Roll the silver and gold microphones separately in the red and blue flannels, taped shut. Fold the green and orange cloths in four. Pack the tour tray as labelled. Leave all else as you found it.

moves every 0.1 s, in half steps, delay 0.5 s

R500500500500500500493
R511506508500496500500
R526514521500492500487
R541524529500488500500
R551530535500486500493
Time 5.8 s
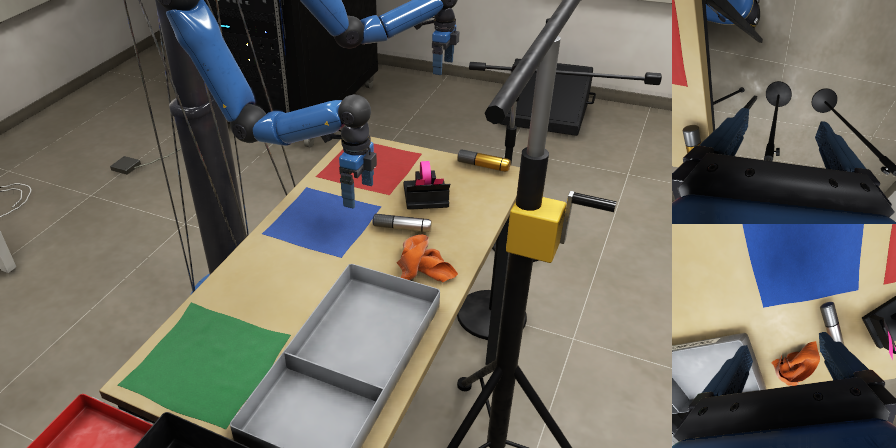C537 R503750605500600500548500588094e436715642 L581750782500600500548500588094e504707766

R554536540500486500500
R556540541500486500493
R553544538499486498500
R549544536501486497495
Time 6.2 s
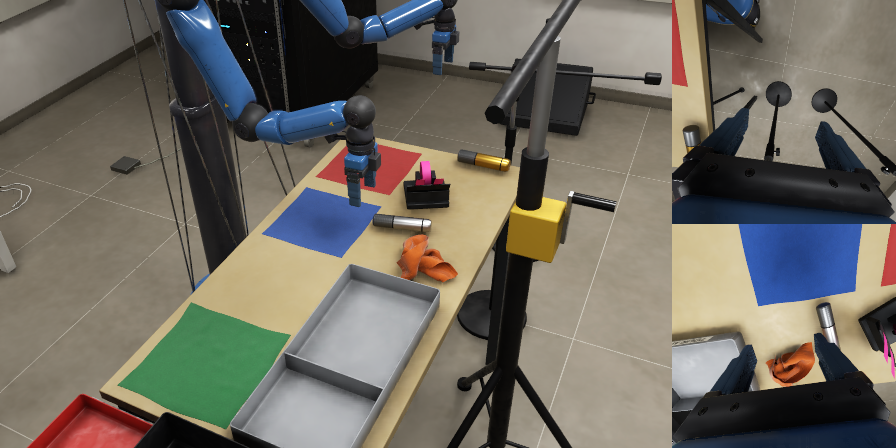C537 R507752608500600500544500590081e437714643 L581750782500600500548500588094e505707765

R543544532502490499500
R536542527
R529546521499498498500
R521550516
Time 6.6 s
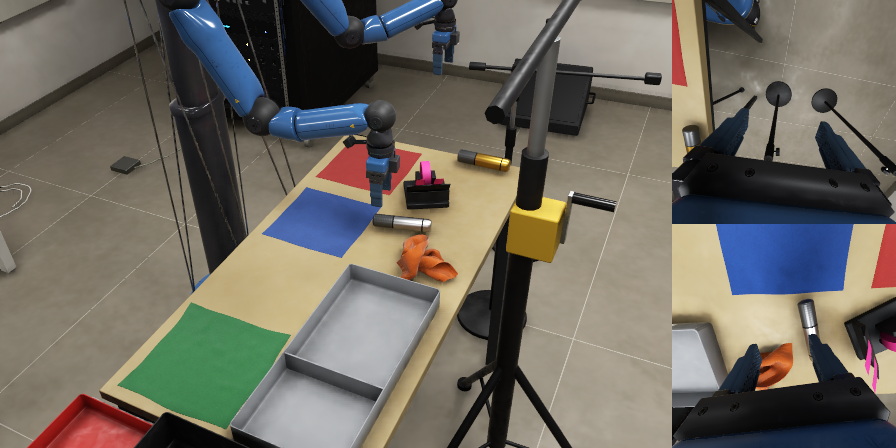C537 R519761617499600500534500594067e444711645 L581750782500600500548500588094e505707766

R517546512
R512538510500500500497
R507524505500500500497
R501510502
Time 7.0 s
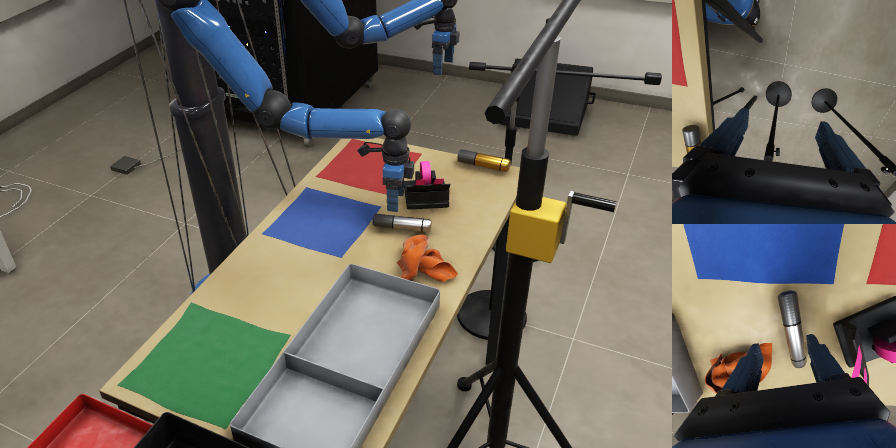C537 R528771623499600500528500596062e451708646 L581750782500600500548500588094e504707766

hold
hold
hold
hold
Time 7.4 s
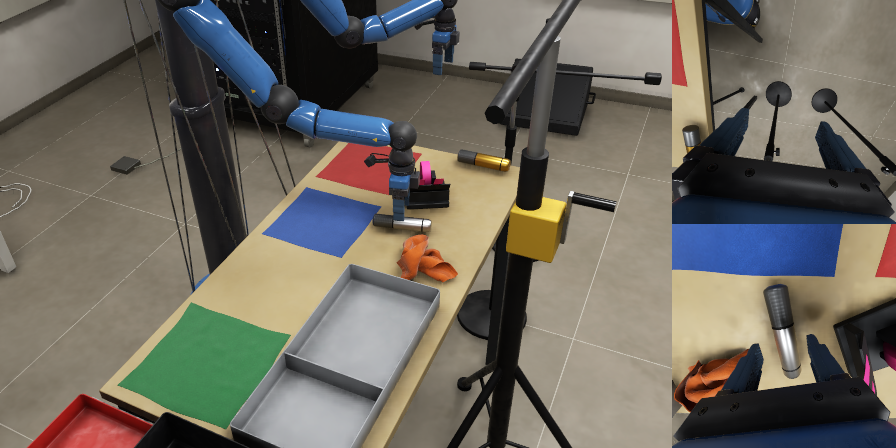C537 R532780626499600500528500596062e456704646 L581750782500600500548500588094e504707766

R500512500
R500526500
R500534500
R500538500
R500536500
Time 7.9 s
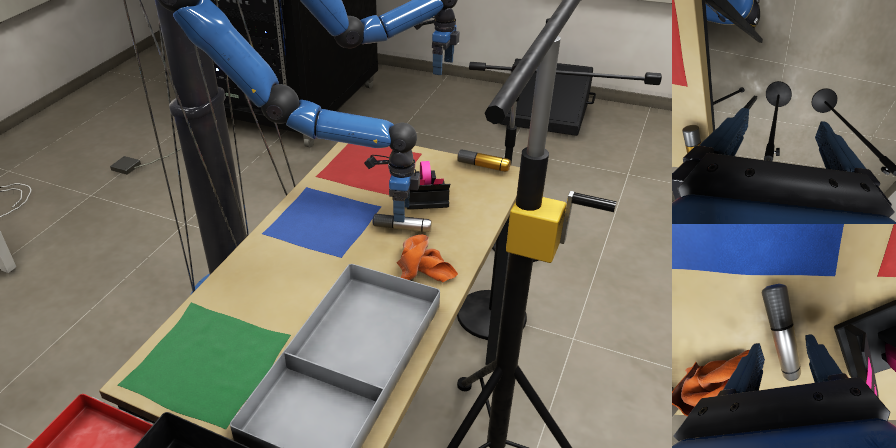C537 R532781626500600500528500596059e457704646 L581750782500600500548500588094e505707766

R500526500
R500514500
hold
hold
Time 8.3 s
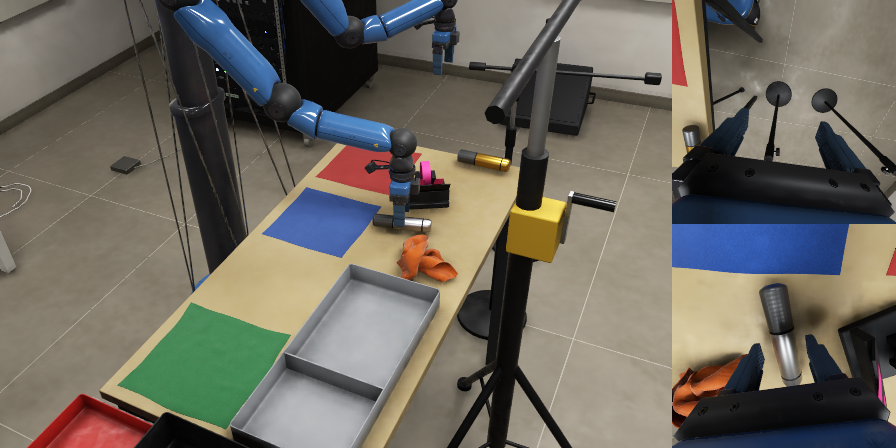C537 R532786626500600500528500596059e458703646 L581750782500600500548500588094e505707766

R498500501500500500493
hold
hold
hold
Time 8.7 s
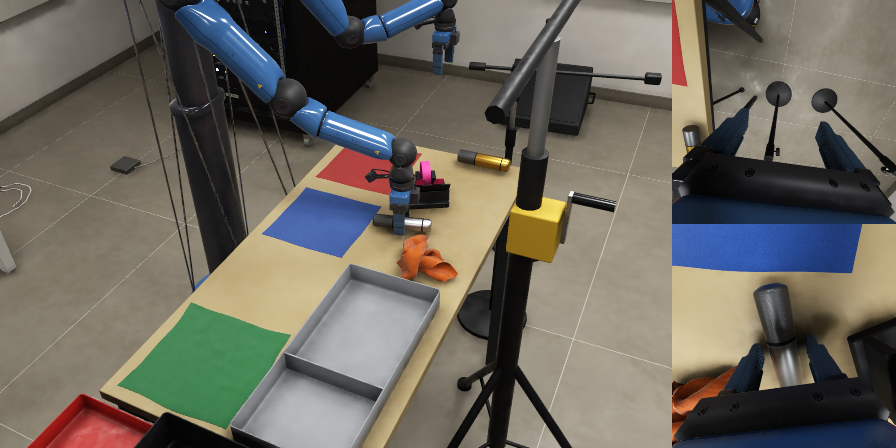C537 R532792626499600500528500596059e462700645 L581750782500600500548500588094e505707766

R500498500500500500493
hold
R498500501500500500493
hold
R500498500500500500493
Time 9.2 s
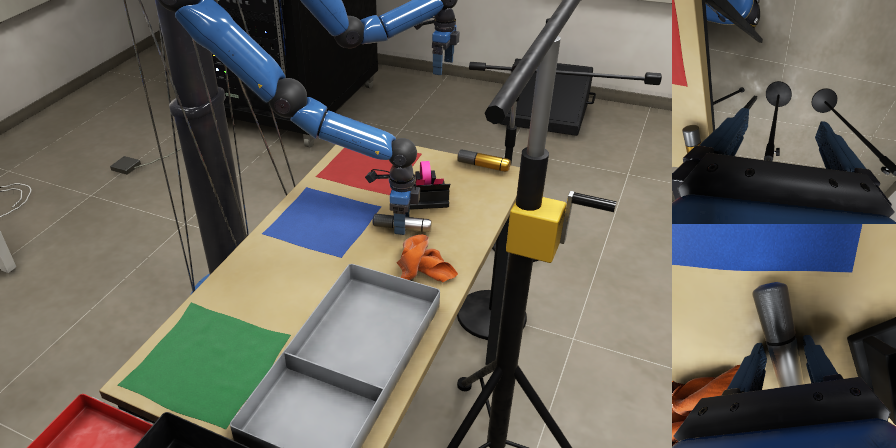C537 R532792626500600500528500596052e462700645 L581750782500600500548500588094e505707766

hold
R500498500500500500493
R500498500500500500504
L498498501
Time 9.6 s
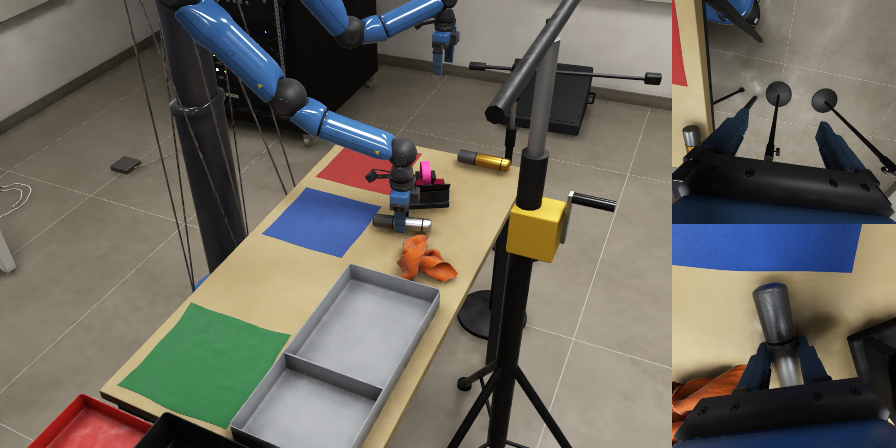C537 R532792626500600500528500596039e462700645 L581750782500600500548500588094e505707766

hold
hold
hold
hold
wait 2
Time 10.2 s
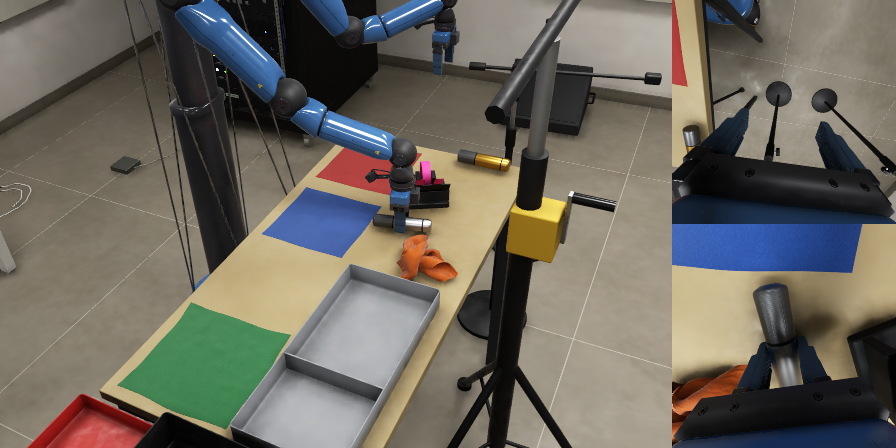C537 R532792626500600500528500596038e462700645 L581749782500600500548500588094e504707766

R498496501
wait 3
R496484497 L487502493500506500496
R490470498 L476506488500512500492
R480464505500498500500 L465508484500516500500
R471462514500496500500 L461506480500518500493
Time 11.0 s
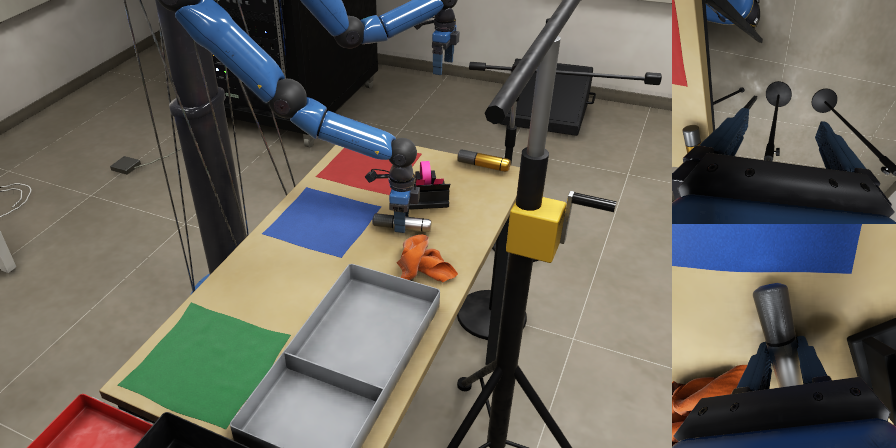C537 R532792626499600500528500596038e462700645 L581750782500600500548500588094e504707766

R454464528500490500500 L457510477500520500500
R441470539500484500500 L453512477500522500496
R444478539500480500500 L450514476500524500500
R456486538500480500500 L449514474500526500496
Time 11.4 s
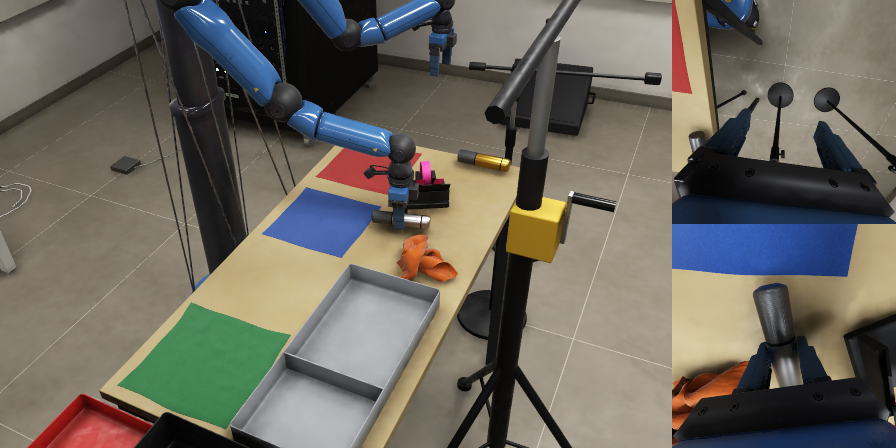C537 R531789626500600500528500596038e458703646 L579750780500600500552500585089e502709765

R465492542500478500500 L447516471500526500500
R471494546500474500500 L444518470498528501496
R477494547501472502500 L444518470498528501500
R481494552500472500500 L444518470500528500496
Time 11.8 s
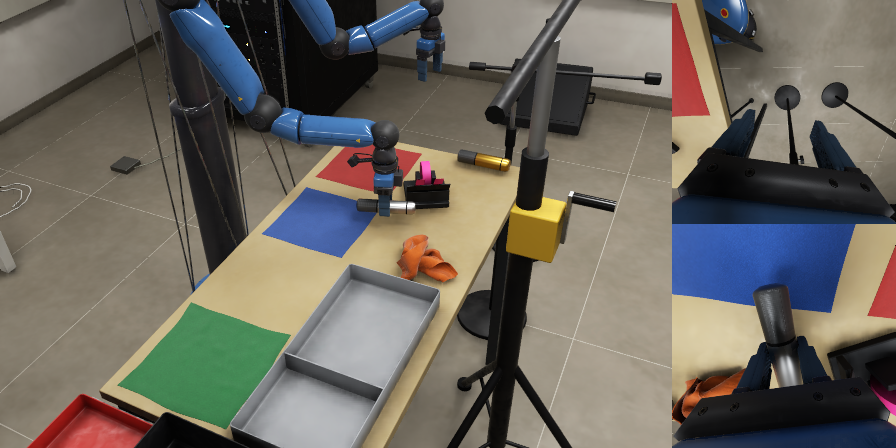C537 R520781633500600500519500598038e444712651 L568753775500600500566500575078e493714762

R485494555502472499500 L444518470500528500500
R486496556502470499500 L445518471501528502496
R491496558500470500500 L448518472501526502500
R493496557500472500500 L451518473500524500496
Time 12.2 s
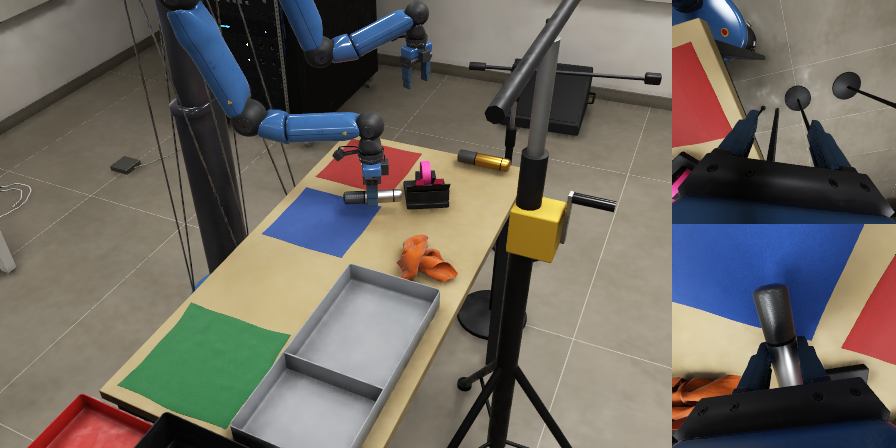C537 R512779642500600500500500600038e434717655 L556757768500600500581500559070e481719759

R494498555500472500500 L453518474498524501500
R497498555501472502500 L456518475498524501497
R501498560501470502500 L456518475500524500500
R504500565500468500500 L453520474500526500497
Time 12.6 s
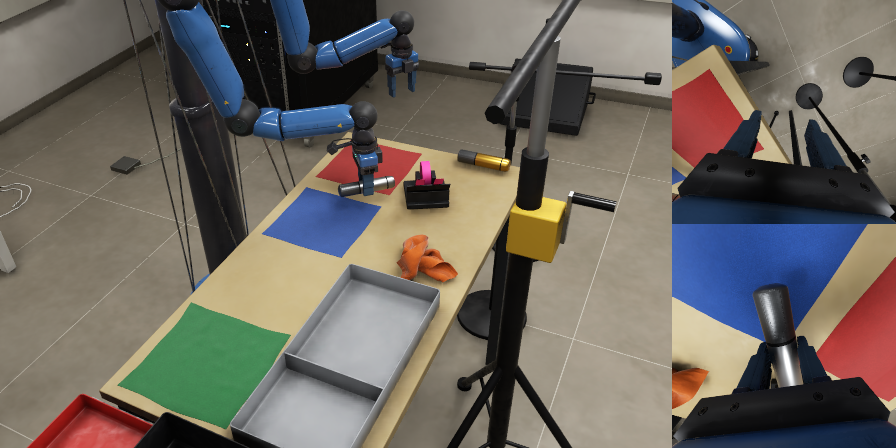C537 R509779655500600500477500597038e429719659 L544761762500600501591500540062e468722756

R506504571500468500500 L453522472500526500500
R508504574502466499500 L453524472500528500497
R512506577502466499500 L453524472500528500500
R514506578500466500500 L453526472498528501496
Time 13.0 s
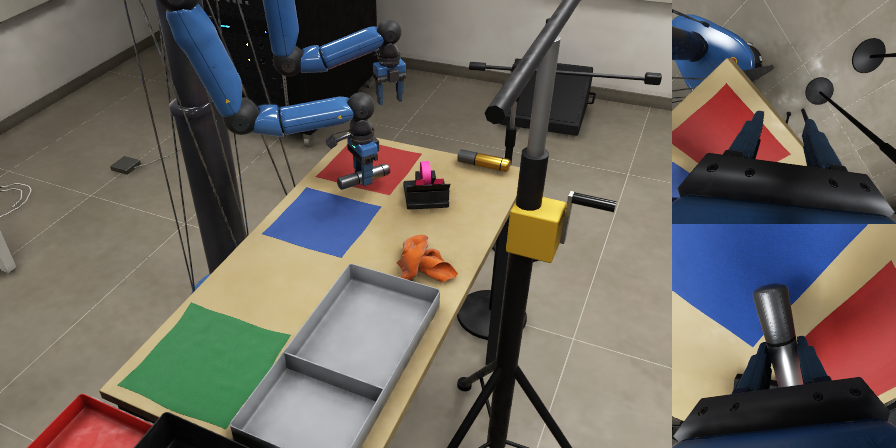C537 R508778667500600500456500590038e428719662 L534765756500600500597500523055e457723755

R514508573500466500500 L455526473498530501500
R514508567502470499500 L455524473500530500497
R513510561502474499500 L456524475500528500500
R510510551500478500500 L459524476498526501497
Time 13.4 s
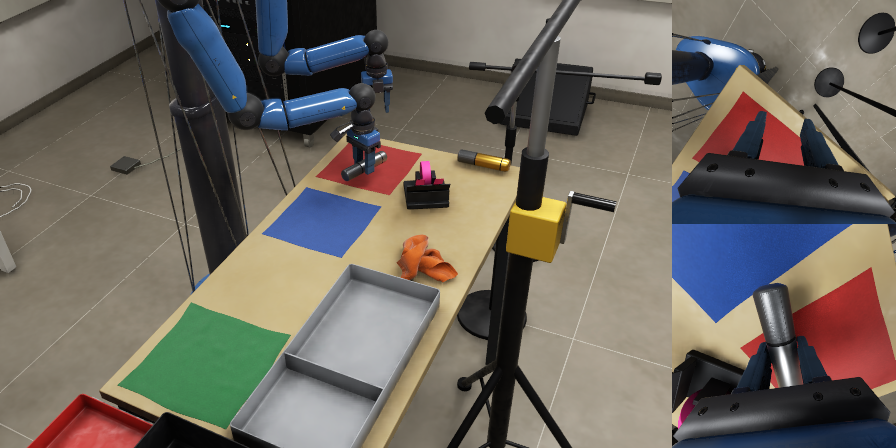C537 R510780683500600500435500576038e431718666 L523770750500600501600500501049e445722756

R507510537500486500500 L461522477498524501500
R505510524502492499500 L465520479499522498496
R504514516 L469518482499520498500
R502516508 L474516484500518500497
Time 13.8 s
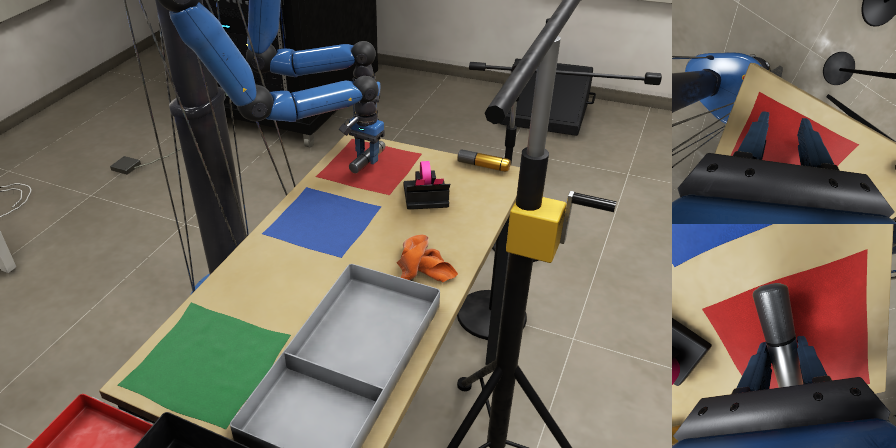C537 R513782699500600500418500557038e437715672 L513776744500600501598500479042e436720759

R500518504500500500500 L479512486500514500500
R500520504 L484510490498510501500
R500518504 L491506496498506501500
R501512502
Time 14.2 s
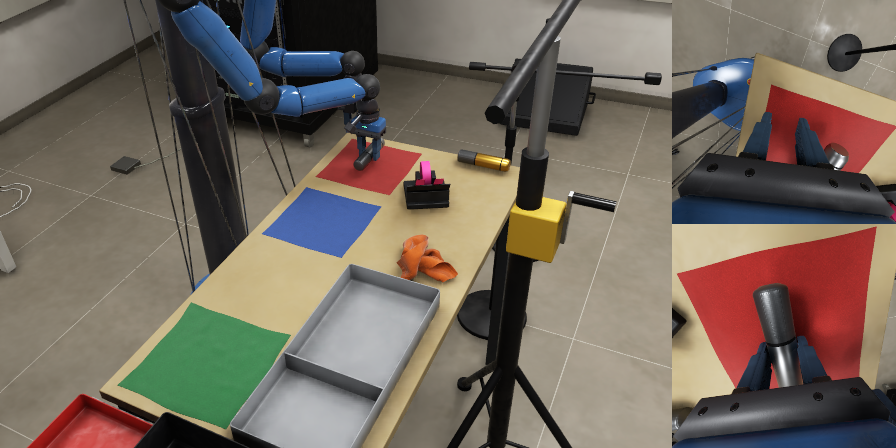C537 R515785707500600500413500549038e442713676 L505781739500600500592500461035e429718763

R501504502
R500500500
hold
hold
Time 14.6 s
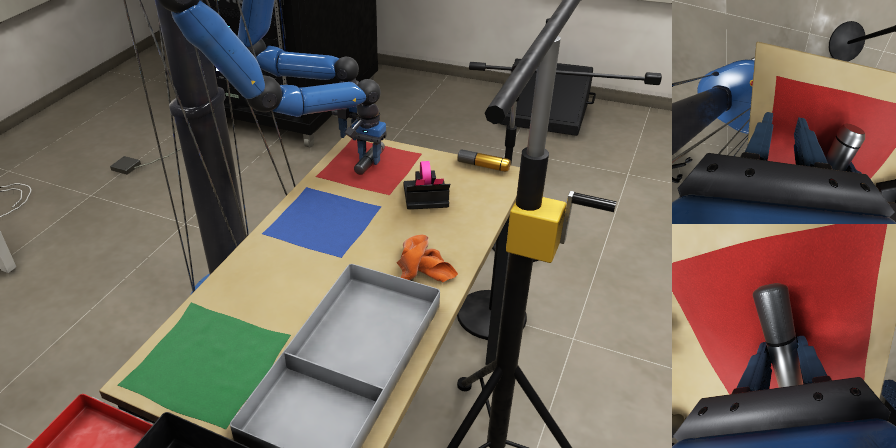C537 R515789708500600500413500549038e443712677 L501783736500600500588500453032e427717767

hold
hold
hold
R498500501500500500512
hold
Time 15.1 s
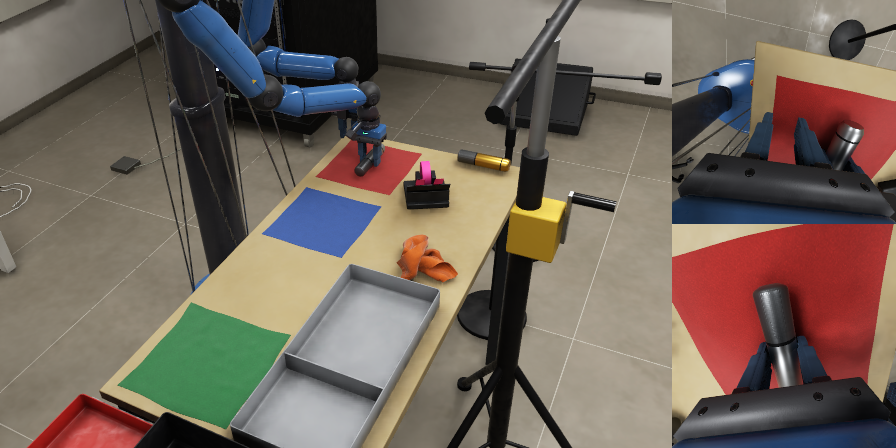C537 R515791708500600500413500549038e444711678 L500784736500600500588500452032e427717767

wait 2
R500498500
hold
R500498500500500500504
R499488498
R499476498
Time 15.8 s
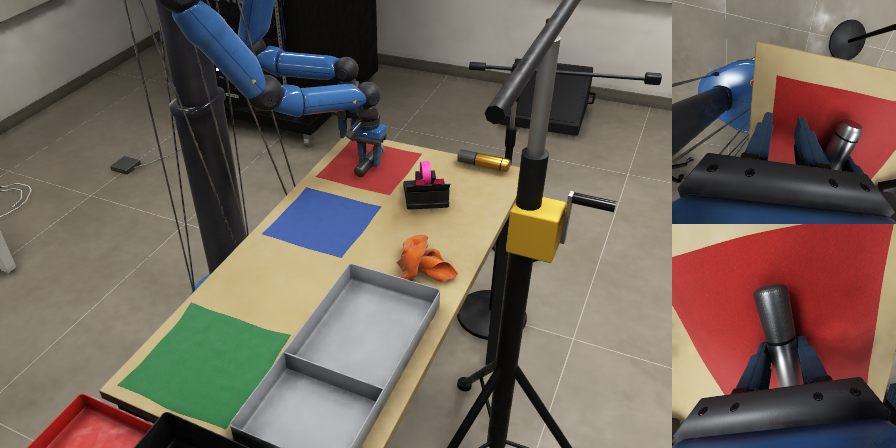C537 R515791708500600500413500549046e444711678 L500784736500600500588500452032e427717767

R497464499
R496456497
R491466496
R482484496500500500493
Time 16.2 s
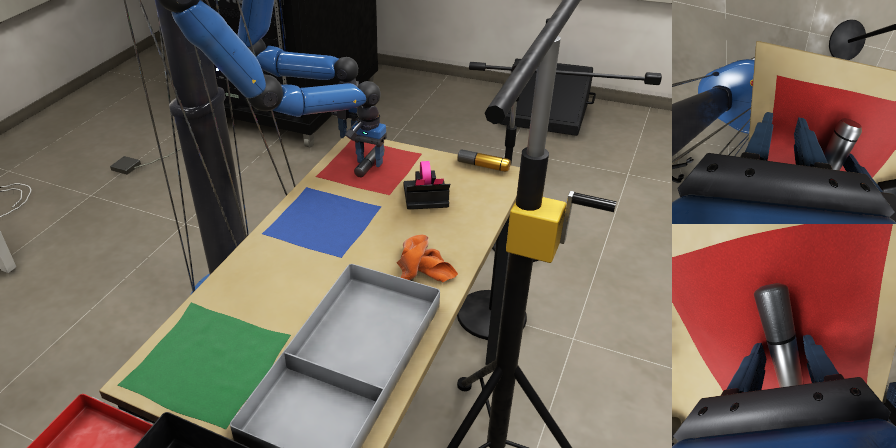C537 R515791708500600500413500549054e444711678 L500784736500600500588500452032e427717767

R457494495
R431500492
R417504490498498501493 L499502498
R418504492 L501506497500500500503
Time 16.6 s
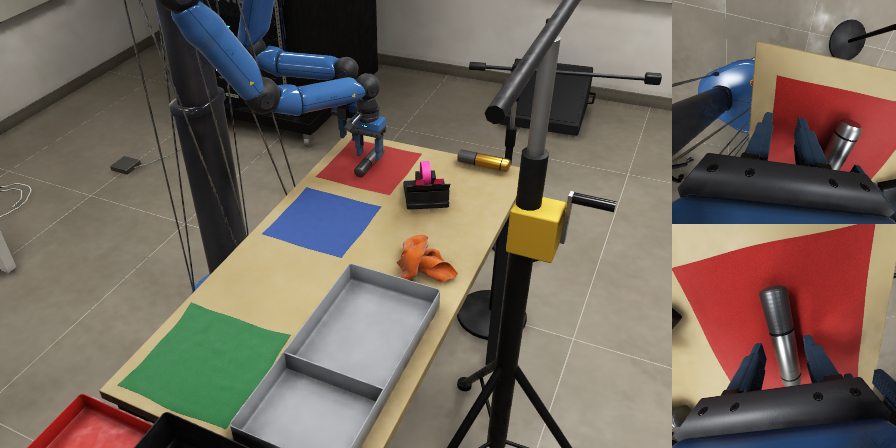C537 R515784708500600500413500549054e442713677 L500784736500600500588500452032e427717767

R430508495 L503510496
R447514497501500502497 L503514496500500500504
R462520499 L504516496
R479514502500500500500 L504516498
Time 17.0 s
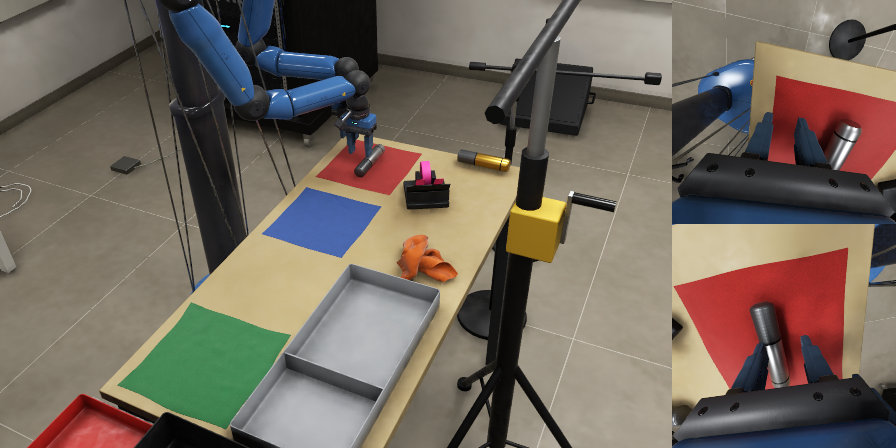C537 R505781707500600500413500549047e432717673 L501784736500600500588500452032e427717767

R492506502 L502508499
L500502500
hold
hold
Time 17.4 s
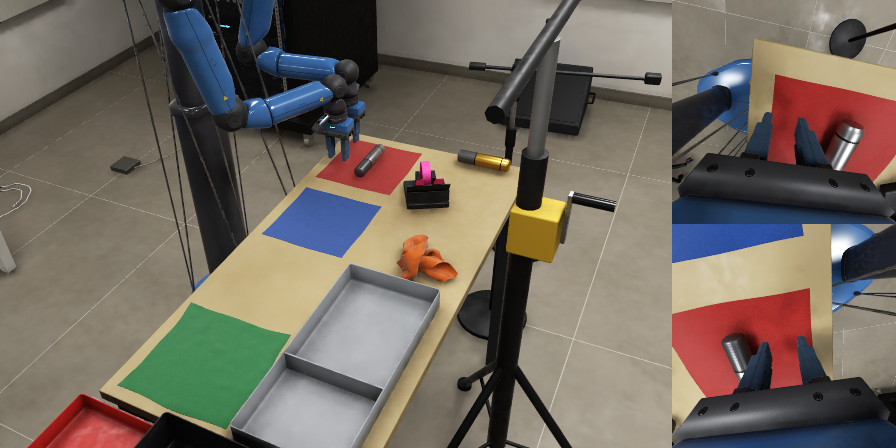C537 R490783705500600500412500548037e419721669 L501786735500600500588500452036e428718767

hold
hold
R502500499
hold
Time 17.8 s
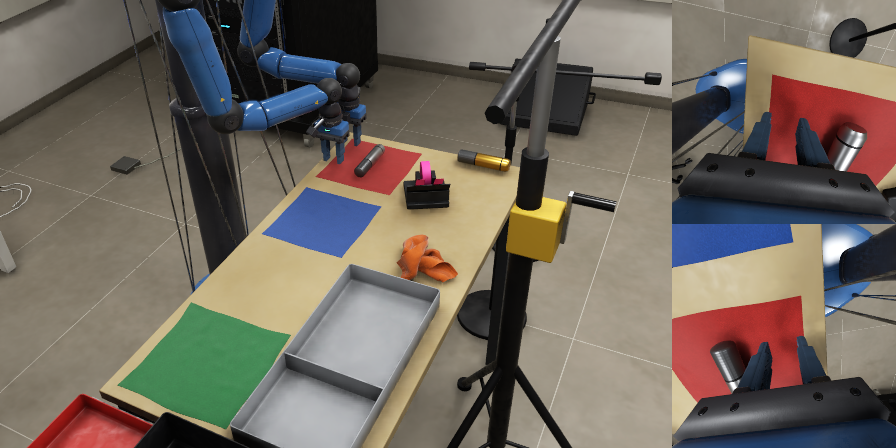C537 R487785706500600500412500548037e417721668 L501788735500600500588500452036e429718766

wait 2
R493510495 L502504504
R487520491 L504510507
R486524489 L506512508502500499500
R489522492 L506512508
